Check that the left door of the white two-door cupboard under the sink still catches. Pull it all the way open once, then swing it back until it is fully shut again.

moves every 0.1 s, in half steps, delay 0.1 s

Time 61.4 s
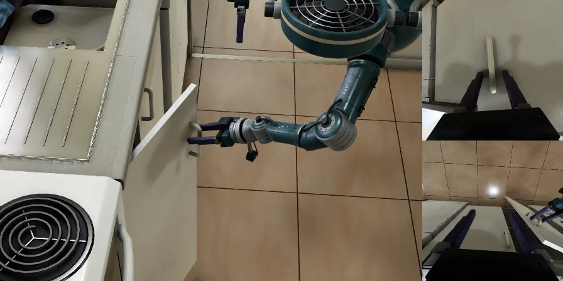C547 R530801640500600500488500401080e558755686 L497847583423550540454500411046e581788531

hold
hold
L499500502
hold
hold
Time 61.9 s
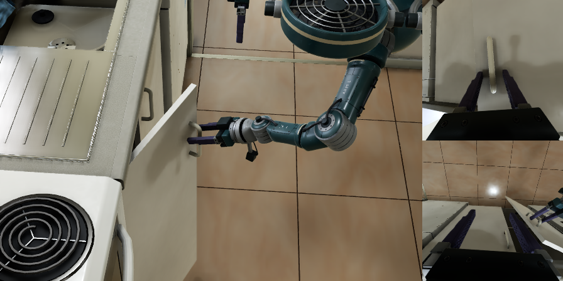C547 R530801640500600500488500401080e558755686 L497847583423550540454500411046e581788531

hold
L503494500498498496500
L505486496496496492500
L510474490492492484500
L517464485490486477500
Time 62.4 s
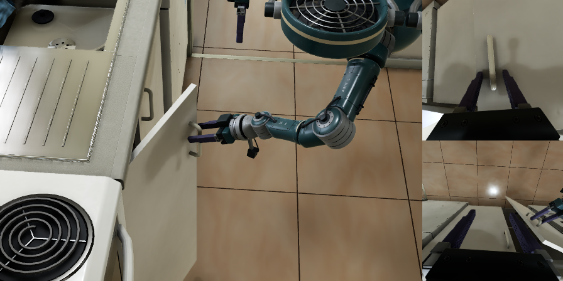C547 R530801640500600500488500401080e558755686 L498844582425555536457500410046e579782529

L519456485489482471500
L518454486490478470506
L516450489490476470500
L513450493492474471512
L509448495494474472500
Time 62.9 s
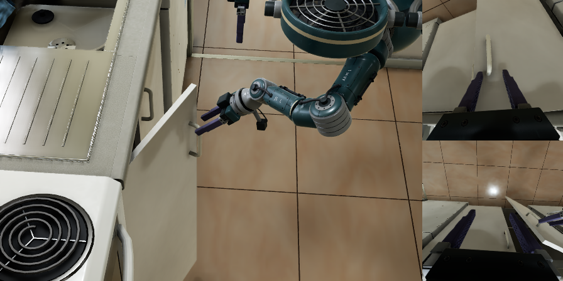C547 R530801640500600500488500401080e558755686 L502831579436575516476500403054e574771528

L506446495495472474507
L505444496498470476500e462468524
L502442497498468476500e463470525
L502444497500468477500e461472531
L500448500501466478500
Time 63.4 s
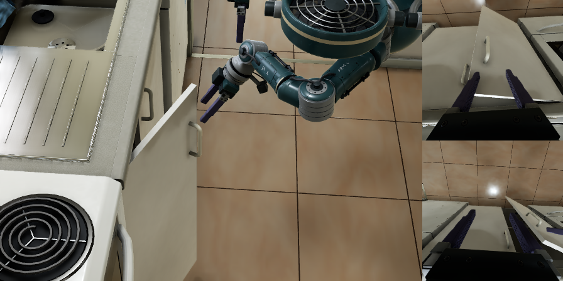C547 R530801640500600500488500401080e558755686 L504816578453588499503500400061e565763534

L492450504501466483500
L481452511502466484500
L469460517504464485500
L460472522504464488500
L455490526503462492500
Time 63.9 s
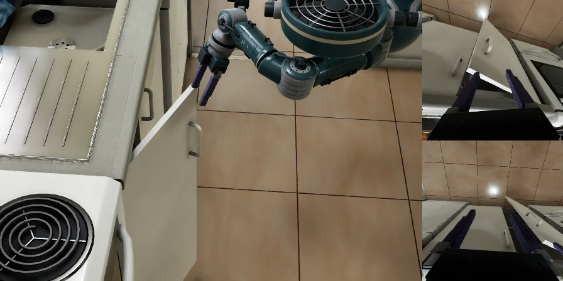C547 R530801640500600500488500401080e558755686 L498805581468594489535500406061e554758547

L455510526502464494500
L467536517501476498500
L482554507500488500500
L493554500
L497540500
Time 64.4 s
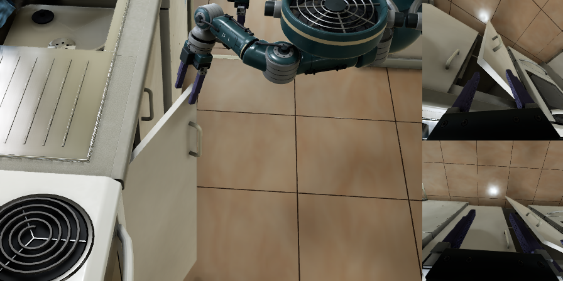C547 R530801640500600500488500401080e558755686 L491814585474595484552499414061e549761559

L497520500
L498506499
hold
hold
L512500494500502500497
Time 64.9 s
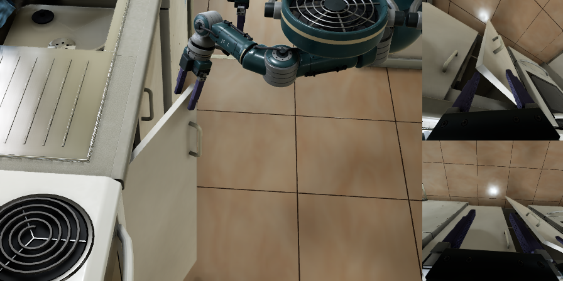C547 R530801640500600500488500401080e558755686 L491816585474595484551500414061e549762558

L527500485
L548500471500506500500
L566500457500508500497
L579500443500510500497e555494411
L585500432500512497500
